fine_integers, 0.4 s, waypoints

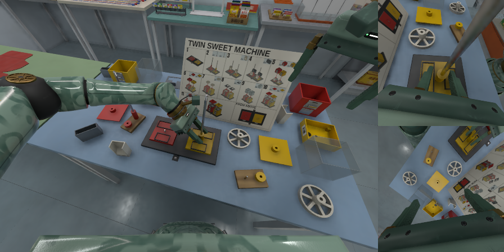R 420 -289 303, -1 1 -100, 75 67 0, 110. L 453 -48 52, -31 -65 -69, -90 44 0, 38. Base. Head 0 54. Camera 177 0 495, 59 0 -81, 0 -100 0
41983,-28881,30280,-12802,-28598,-41,11000,45277,-4803,5244,12760,-20386,5451,3839,0,0,0,10,9414

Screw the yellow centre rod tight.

41971,-28891,30280,-12782,-28637,41,11000,45223,-4782,4998,12772,-20376,5454,3839,20,-6,-2,14,9415
